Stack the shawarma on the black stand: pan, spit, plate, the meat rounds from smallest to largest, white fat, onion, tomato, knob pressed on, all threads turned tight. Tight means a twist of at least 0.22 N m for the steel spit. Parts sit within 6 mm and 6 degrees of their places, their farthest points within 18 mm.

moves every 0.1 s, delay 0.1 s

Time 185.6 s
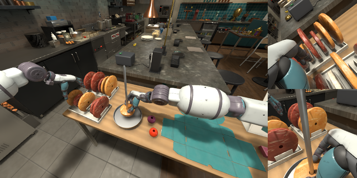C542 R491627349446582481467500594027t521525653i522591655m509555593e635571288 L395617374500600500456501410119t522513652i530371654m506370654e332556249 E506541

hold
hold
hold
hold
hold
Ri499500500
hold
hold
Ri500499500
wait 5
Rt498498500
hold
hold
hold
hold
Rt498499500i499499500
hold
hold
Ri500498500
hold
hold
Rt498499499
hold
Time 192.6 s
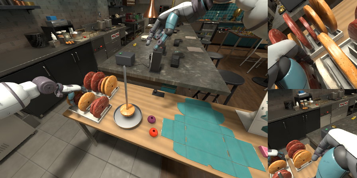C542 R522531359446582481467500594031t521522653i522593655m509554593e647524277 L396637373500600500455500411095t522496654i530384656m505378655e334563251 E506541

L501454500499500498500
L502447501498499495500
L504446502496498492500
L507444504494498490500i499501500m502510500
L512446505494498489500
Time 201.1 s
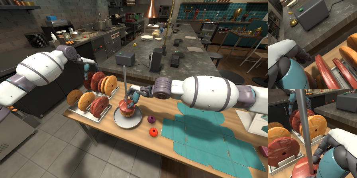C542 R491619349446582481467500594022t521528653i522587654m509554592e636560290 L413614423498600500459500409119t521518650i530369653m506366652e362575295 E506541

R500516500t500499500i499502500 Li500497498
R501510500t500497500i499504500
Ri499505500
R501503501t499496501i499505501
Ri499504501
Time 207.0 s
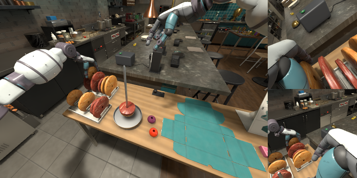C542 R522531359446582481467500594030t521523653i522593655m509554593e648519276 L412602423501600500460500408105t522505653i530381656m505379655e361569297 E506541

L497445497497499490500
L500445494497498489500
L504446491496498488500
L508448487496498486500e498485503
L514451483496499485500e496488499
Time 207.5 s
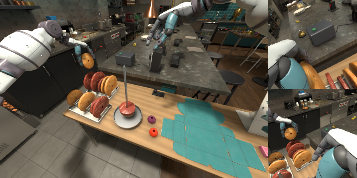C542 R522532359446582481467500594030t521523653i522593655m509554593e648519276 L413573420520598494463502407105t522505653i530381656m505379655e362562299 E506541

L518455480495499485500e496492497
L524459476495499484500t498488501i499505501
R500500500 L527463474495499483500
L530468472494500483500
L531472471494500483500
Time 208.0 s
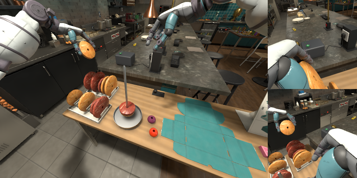C542 R522532359446582481467500594030t521523653i522593655m509554593e647519276 L424553410544589488466505406105t521505653i530381656m505379655e359560297 E506541

L533475470494500483500
L535478469494500483500e492509488
L537482467494501483500
L538485466494501483500
L538489466493501482500t501487502
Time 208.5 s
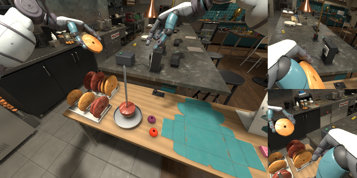C542 R522531359446582481467500594030t521523653i522593655m509554593e648519276 L445538391569569479467505406105t520505653i530381657m505379655e355566291 E506541

L538492466493501482500
L539496465493501482500e493518484
L539499464493501482500
L539504463492502482500
L538507463492502482500
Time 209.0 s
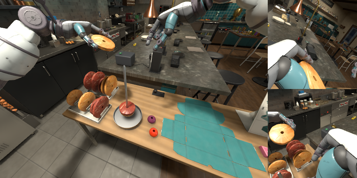C542 R522531359446582481467500594030t521523653i522593655m509554593e647519276 L466534372586542472467504406105t521505653i530381657m505379655e352575283 E506541

L538513463492502482500
L536518463492502482500
L533523465492502483500e501530479
L528525468493502485500e502529479
L521522475495501489500e504525484
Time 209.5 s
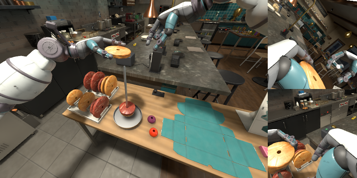C542 R522531359446582481467500594030t521523653i522593655m509554593e647519276 L483540355593512466465501406105t521505653i530381657m505379655e352587275 E506541

L514517484497501494500
L507508493499500497500
L502503497
hold
L500500500
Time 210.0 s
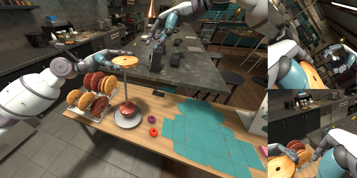C542 R522531359446582481467500594030t521523653i522593655m509554593e647519276 L490546347594500465465501406105t521505653i530381657m505379655e353595270 E506541

L500500500500501500500
L498500499503501500500
L496501499506500501500
L496504498505500501500
L497506498503500500500
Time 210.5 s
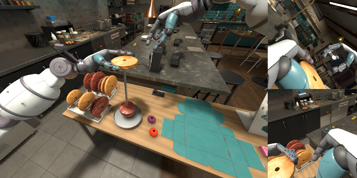C542 R522531359446582481467500594030t521523653i522593655m509554593e647519276 L489547347593502464464504407105t521505653i530381657m505379655e354597269 E506541

L499509499
L500510500
L501511500
L500512500
L500512500
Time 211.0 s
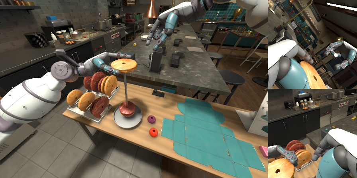C542 R522531359446582481467500594030t521523653i522593655m509554593e647519276 L488551346594503465465507407105t523505653i530381657m506379655e355600267 E506541

L500511500t498491502i498504501m501507501
L501508500t499497500i499501500m500502500
L501505500t500501500i500501500m500499500
Li500499500
Lt499500500i500497499m500499500
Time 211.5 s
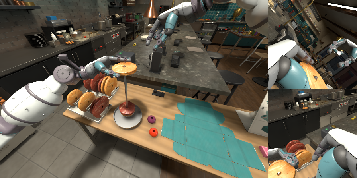C542 R522531359446582481467500594030t521523653i522593655m509554593e648519276 L488555346594502465465507407106t524507653i530383657m505378655e356603265 E506541

Lt499500500i500496499m500499500
L500501500t499502500i500494498m500497500
L500501500t498507499i500483494m501493500
Lt497511497i499482492m501489498
Lt498509496i499482491m500490496
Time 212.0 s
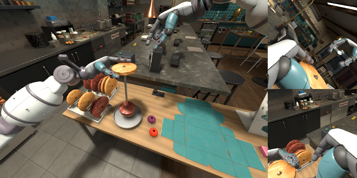C542 R522531359446582481467500594030t521523653i522593655m509554593e647519276 L488555346593503465464507407114t523511653i530379656m505373655e356603265 E506541

Li500491495
Li500496498
Lt500499500i500501501
hold
Li500502501
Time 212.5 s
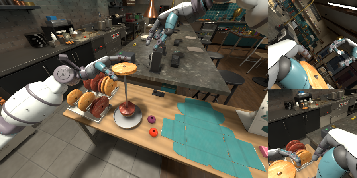C542 R522531359446582481467500594030t521523653i522593655m509554593e647519276 L488555346593503464464507407119t521519650i530363649m506363651e356603265 E506541

Rt500501500 Li500501501
R492502497t500504500i500496500 L494500502
R479506493t500503500i500497500e494493506 L486500505t500501499
R464510487t501508499i501493499m500500498 L477500509502500504500t500503498i500498499m500498499
R453511484t500502500i500498500m500500501 L472500512504500508500
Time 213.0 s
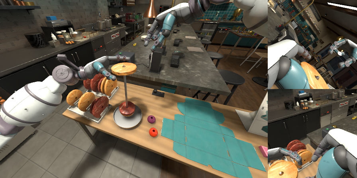C542 R518533358446582481467500594026t521526653i522590655m509554593e646518277 L486556347593503464464507407119t521519649i530364650m506363651e355603264 E506541

R448515482t500503500i500496500m499500500 L472502514505500513500
R448516482t500508499i501491499m500500497e477490523 L475505515506500516500e484469505
R460521485t500499500i500501500m500500501e480494519 L477510514506500518500
R476527491m500500502e489502512 L477515512507500518500
R490530496e497509506 L477520509507500518500
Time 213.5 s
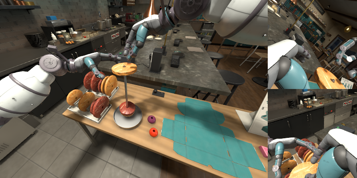C542 R493542349446582481467500594018t522531653i523585654m509554592e636514288 L471560355589530466462507408119t521522647i530362649m506361650e348589265 E506541

R498526499 L477523507507501518500
R500528499 L477526504507501519500
R500537500 L476527502507500519500
R500546500e503520503 L476530501507500518500
R501549501t497499500e502521502 L477531500507500518500
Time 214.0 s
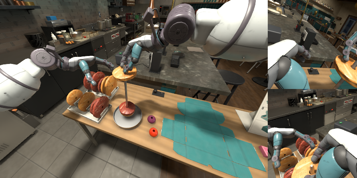C541 R491558348446582482467499594022t523529653i523588655m508554593e636522290 L458574358574561471460506409119t521522647i530362649m506361650e342579262 E506541

R501551500i499500500e501522503 L478531499507500518500
R502551500 L478530498507500518500
R502553500t496499500 L480534497506500518500
R501551501e500528503 L480529498507500518500
R501552501t496498501e499526503 L482530498507500519500
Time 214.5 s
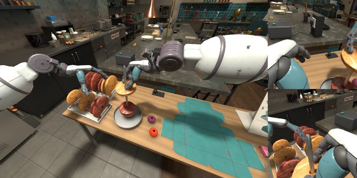C541 R491580348446582481467499594022t523529653i522588655m508554593e637532291 L447590357554582479458504409119t521522647i530362649m506361650e338573257 E506541

R501551501e500526502 L485529498507501518500
R502551501e498528502 L487527499507501518500
R502552501t497498500e498531501 L490527499507500518500
R501547500i499501501e499529500 L493523500507500518500
R501539500t497498500i499500501e498524500 L496520500507500518500
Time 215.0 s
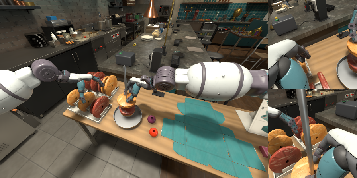C542 R491607349446582481467500594022t521528654i522588655m508554593e636548292 L437607357521597492457502410119t521522647i530362649m506361650e336570255 E506541

R501530500t497494500i498504501e498519500 L498516499506500516500
R501522501i499504500e498514500 L500510499505500512500
R501514501 L500506500503500507500
Rt499496499i499503499
R501503501 L500501500
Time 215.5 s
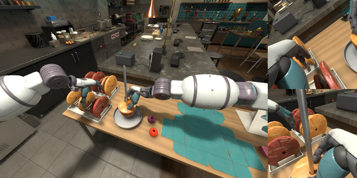C542 R491617348446582481467500594028t520524654i522590655m508554593e635554292 L435613357501600500456500410119t521522647i530362649m506361650e338572257 E506541

hold
Rt500497500i499503500
R506495502t500496501i499504500 L500506500
R514484505 L498515500
R522470509t501500500i499501500 L498524500
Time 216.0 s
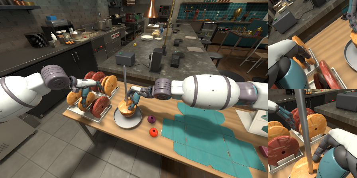C542 R493616349446582481467500594033t520520653i521594655m508554593e636553292 L435615357501600500456500410119t521522647i530362649m506361650e338573257 E506541

R529460511t501503500i500499500e517466484 L499529499500500501500
R533455512e518464481 L500531499
R535455513e518467479 L500531500
R534456512499500500500i500499500e516474479 L500529500
R533454512e515479479 L500524500
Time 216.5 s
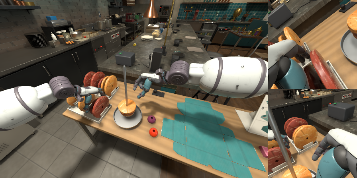C542 R508596355446582482467500595031t521523653i521594655m508554593e644538283 L435630357500600500456500410119t521522647i530362649m506361650e339577255 E506541

R529452511e512482482 L500518500
R524451509e510485485 L500514499i500502501m500501500
R516446506e505482490 L500507501t500496502i500505503m500505502
R510444503e502480493 L500504500t500493504i500508504m500508504
R504442502e498478497 Lt500490505i500510504m500510504
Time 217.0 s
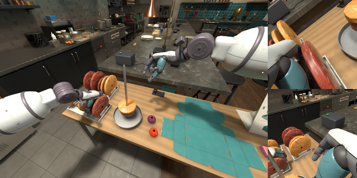C542 R521568359446582481467500595031t521523653i521594655m508554593e650528274 L435637356500600500456500410119t521520648i530365651m506365651e339580254 E506541

R501444501e497478499 Lt500490504i500511503m500510502
R500445500e495480501 Lt500495502i500503501m500511501
R500442501e494477501 Lt501498500i500497499m500501500
R500453500e494482502 Lt500492502i499500500m500502501
R499461500e495484501 Lt500486503i499506501m501504501
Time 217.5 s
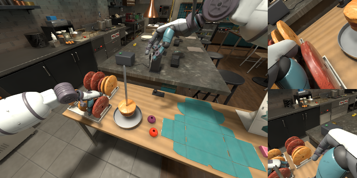C542 R522540359446582481467500595031t521523653i521594655m508554593e649517273 L435638357500600500456500410119t521514651i530371653m505372654e339580254 E506541

R499479500 Lt500486503i500508502m501507501
R500491501 Lt500481504i500513503m500514500
hold
hold
Li498504501m501514500
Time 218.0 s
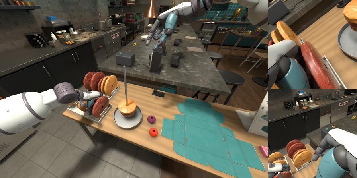C542 R521531359446582481467500594031t521523653i521594655m508554593e647513274 L435637356500600500456500410112t521509653i531380656m505373654e339580254 E506541

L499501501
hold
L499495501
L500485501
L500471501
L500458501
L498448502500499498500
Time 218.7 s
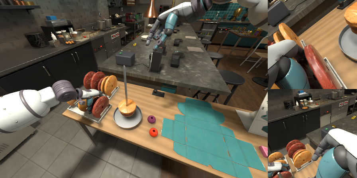C542 R522532359446582481467500594031t521523653i521594655m508554593e647513273 L435632356500600500456500410110t521508653i531381656m505374654e339578254 E506541

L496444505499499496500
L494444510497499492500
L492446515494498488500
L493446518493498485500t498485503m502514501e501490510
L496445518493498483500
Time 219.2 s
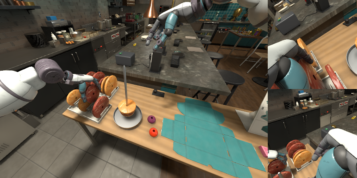C542 R521531359446582481467500594031t521523653i521594655m508554593e647513274 L433605360510599496457501410110t522508653i530381656m504374654e337571257 E506541

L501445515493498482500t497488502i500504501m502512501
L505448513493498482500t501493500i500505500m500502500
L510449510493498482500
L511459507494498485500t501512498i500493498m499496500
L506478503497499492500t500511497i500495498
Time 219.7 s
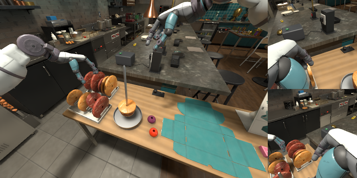C542 R521531359446582481467500594031t521523653i521594655m508554593e647513274 L435577367540590484461502408082t521490656i529388657m506387655e341570265 E506541

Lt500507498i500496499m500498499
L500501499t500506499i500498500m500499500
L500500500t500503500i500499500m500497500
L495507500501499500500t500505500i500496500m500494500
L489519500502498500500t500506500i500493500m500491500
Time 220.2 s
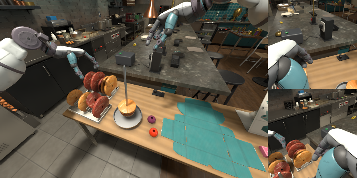C542 R521531359446582481467500594031t521523653i521594655m508554593e648513274 L437571368547587483462502408102t521504654i530381655m506382655e342571267 E506541

L481532499503497500500t500509498i500492499m500490500
L476541498503497500500t500510497i500491497m500490498
L473546495503496500500t500510495i500491495m500490496
L474548493505496500500t500510495i500490495m500490495
L475547492507497500500t500507496i500492495e484469464
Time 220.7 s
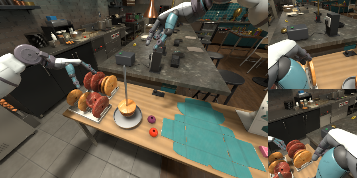C542 R522531359446582481467500594031t521523653i521594655m508554593e648513274 L428587367547587489466506406119t521516651i530369653m506367653e336568253 E506541

L477547492508498500500e487464471
L483540495507498500500
L491532497506499500500
L497519499504499500500
hold
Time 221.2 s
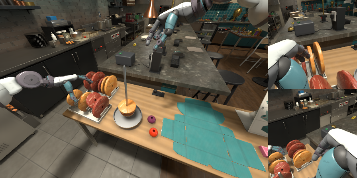C541 R522531359446582481467500594031t521523653i521594655m508554593e647513274 L418609365548588501470518406119t521523647i530361648m506361649e330555240 E506541

hold
hold
hold
hold
L502509501500501499500
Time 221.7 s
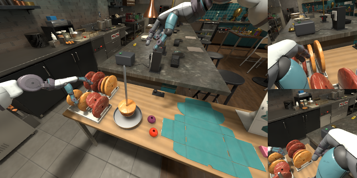C542 R521531359446582481467500594031t521523653i521594655m508554593e647513274 L418611365548588503470519406119t521523647i530361648m506361649e330554240 E506541

L506517502
L510524502
L514525502500500499500
L515526501
L515526500
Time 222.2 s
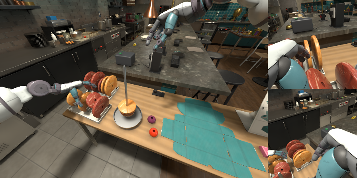C542 R521531359446582481467500594031t521523653i521594655m508554593e647513274 L423622365550587502470519407119t521523647i530361648m506361649e332567242 E506541

L513522500
L510518500
L507513500
L505509500t500498501i500502501m500502501
L503505500t500494503i500505503m500505503
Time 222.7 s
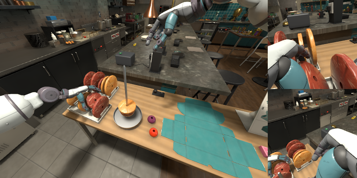C542 R521531359446582481467500594031t521523653i521594655m508554593e647513274 L428631365550587502470520407119t521523647i530361648m506361649e335575243 E506541

L501503500t500491505i500508505m500509505
Lt500489505i500510505m500510504
Lt500490504i500511504m500511502
Lt501500500i500511502m500511501
Lt500499500i500498499m500502500
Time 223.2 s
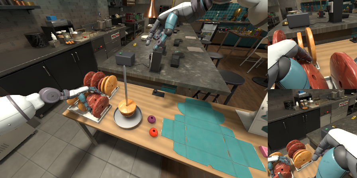C542 R521531359446582481467500594031t521523653i521594655m508554593e647513274 L429631365550587502470520407119t522515652i530373654m505371654e335575243 E506541

Lt499489503i500498500m501503501
Lt499480505i499502501m501504501
Lt499480505i499509503m501507501
Lt499482504i499512503m501514501
Lm501517501
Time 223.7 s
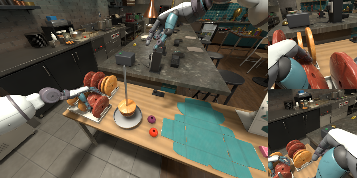C542 R521531359446582481467500594031t521523653i521594655m508554593e647513274 L429631365550587502470520407117t522509653i530376655m505366654e335575243 E506541

Lt498487503i499505501m501518501
hold
hold
hold
hold
L500490500
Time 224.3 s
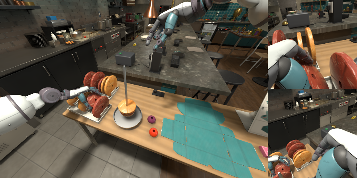C542 R521531359446582481467500594031t521523653i521594655m508554593e647513274 L429631365550587502470520407109t522505654i530382657m504370654e335575243 E506541

L500479501
L499466501
L500458501
L499450506500500499500t498489502m503515501
L499448512500501498500
